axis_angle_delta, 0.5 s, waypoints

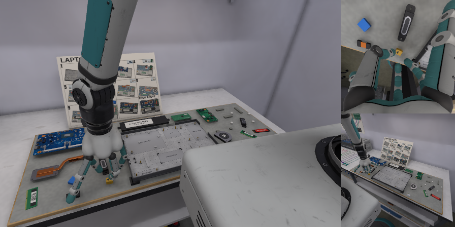R 410 334 63, 0 0 -100, -46 -89 0, 30, tips 0 -23 147, 111 -36 131, 13 19 147, -13 18 146, -112 -37 129. Base. Camera -6 292 501, 81 -27 -52, -29 -96 5

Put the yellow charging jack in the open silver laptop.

position: -0.1 -0.2 -0.7; rotation: -0.01 0.01 1.00 18.5; gripper: 2.9; thumb: 0.0 0.1 0.0; index: 0.2 -0.1 -0.1; middle: 0.0 0.0 0.0; ring: 0.1 0.0 0.0; little: 0.0 0.0 0.0
